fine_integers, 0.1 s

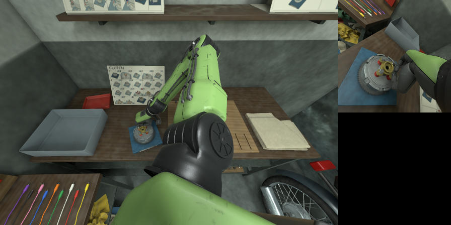R 372 -349 96, 3 -10 -99, 90 43 -2, 5, tips 18 33 107, 18 61 108, 6 43 74, -10 41 66. Base. Head -66 52. Camera 80 -69 704, 25 -56 -79, -91 -41 0
37164,-34886,9626,16254,25924,-1047,478,1756,3257,10662,1809,6121,10846,645,4349,7377,-991,4052,6600,0,0,0,-11527,9089

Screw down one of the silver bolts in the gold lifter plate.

37209,-34901,9538,16313,25909,-1037,97,1756,3657,10662,1809,5621,10846,642,4402,7356,-990,4052,6610,-3,0,2,-11523,9089
